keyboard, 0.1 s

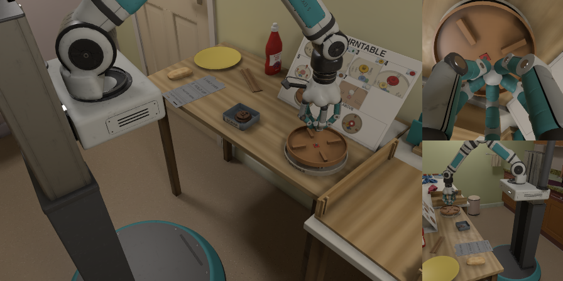R 261 666 832, 0 100 1, 96 0 28, 19, tips 0 -17 146, 16 -5 146, 10 14 145, -11 14 145, -16 -5 146. Camera 773, -4 65 76, 100 7 0

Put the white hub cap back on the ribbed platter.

> d1 s2 x14
